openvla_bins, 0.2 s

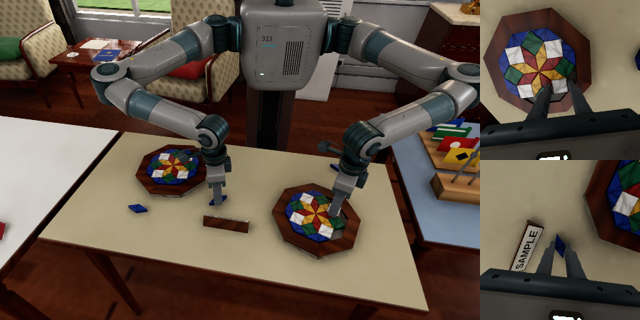R -71 118 856, 0 73 68, -14 -67 73, 23. L 287 141 809, -1 73 68, 50 -59 63, 41. Base. Camera 695, 1 -73 -68

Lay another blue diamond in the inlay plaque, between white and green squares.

128 127 126 128 128 128 2 128 127 127 128 127 127 98 128 128 128
